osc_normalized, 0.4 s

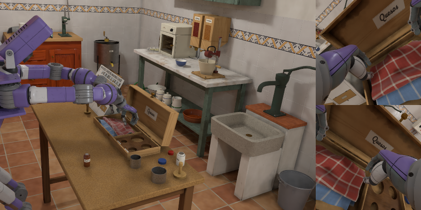R 698 -105 91, 0 0 -100, 100 1 0, 23, tips 15 28 124, 21 66 125, 4 66 125, -13 66 122. L 698 87 90, 0 0 -100, -100 0 0, 23, tips 15 -28 124, 21 -66 125, 4 -66 126, -13 -66 122. Base. Camera -56 -1684 877, 48 80 -35, 87 -49 8

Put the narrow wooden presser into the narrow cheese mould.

[-0.171, -0.038, 0.212, 0.000, 0.000, 0.000, 0.52, 0.000, 0.000, 0.000, 0.000, 0.000, 0.000, 0.000, 0.000, 0.000, 0.000, 0.000, 0.000, -0.171, 0.033, 0.202, 0.000, 0.000, 0.000, 0.52, 0.000, 0.000, 0.000, 0.000, 0.000, 0.000, 0.000, 0.000, 0.000, 0.000, 0.000, 0.000, 0.000, 0.000, 0.000]
